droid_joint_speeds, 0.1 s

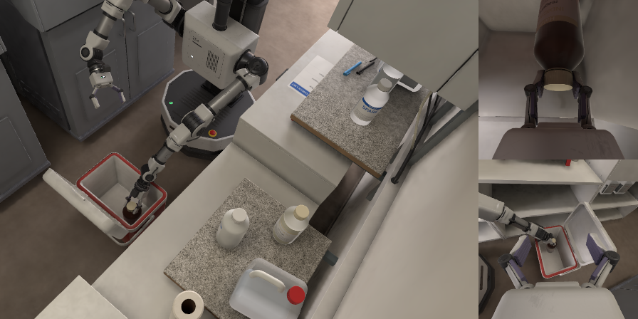R joints 141 0 98 87 -55 34, 646 -73 711, 37 82 -44, 93 -29 23, 96. L joints 73 -11 28 -39 -13 -135, 772 127 222, 56 0 -83, 0 100 0, 46. Torso joints 232. Camera 1252 715 1917, -52 -17 -83, -58 79 20

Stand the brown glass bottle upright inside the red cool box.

[0.00, 0.00, 0.00, 0.00, 0.00, 0.00, 0.00, 0.00, 0.00, 0.01, -0.01, 0.00, 0.01, 0.69, 0.000]
